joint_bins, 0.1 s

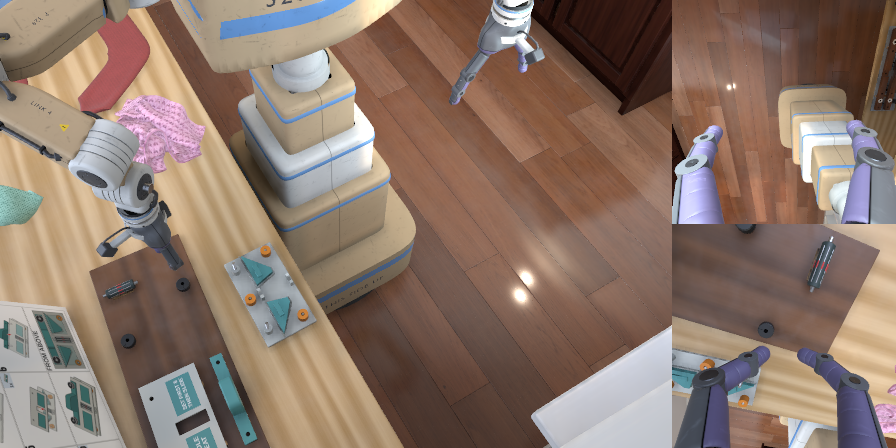R joints 101 71 -116 116 -73 -4 -60, 297 -430 814, 0 1 -100, -97 -22 0, 28, tips 0 -23 146, 0 22 146. L joints 128 25 -115 114 -69 26 -93, 357 199 972, 0 0 -100, 0 -100 0, 126, tips 0 75 146, 0 -74 147. Torso joints 461. Base. Camera 885 -406 1778, -44 24 -86, 50 87 -1

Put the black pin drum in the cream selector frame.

128 138 129 119 126 130 119 56 128 128 128 128 128 128 128 128 128 128 128 128 128 255 128 128 128 128 128 128 128 128 128 128
